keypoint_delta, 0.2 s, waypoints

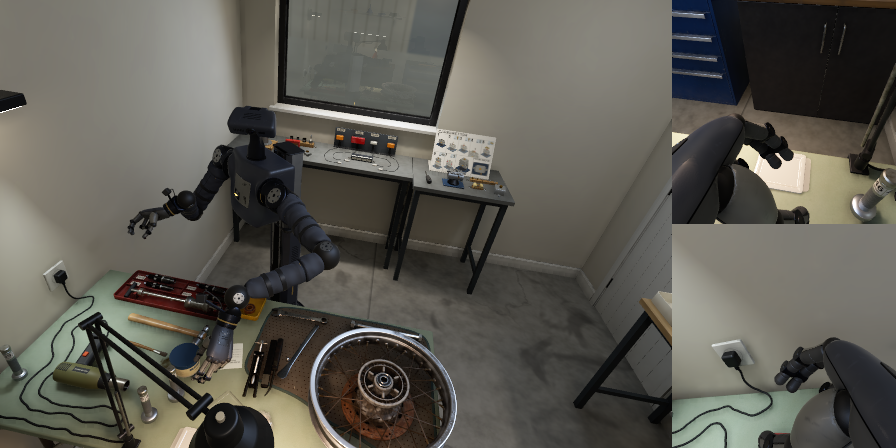R -682 903 1207, -27 57 -77, -94 0 33, 47, tips 15 16 124, 24 77 125, 6 78 125, -10 40 66, -21 39 60. L -294 956 669, -56 82 -15, -31 -3 95, 46, tips 15 -16 124, 24 -77 125, 6 -78 126, -10 -40 66, -21 -40 59. Base. Camera 1157, 6 54 84, 99 -11 0

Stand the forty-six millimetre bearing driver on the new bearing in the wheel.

R500500500t500500500i500500500r500500500l500500500 L453513485493494507489491496t500501500i500500500m500500500r500500500l500500500
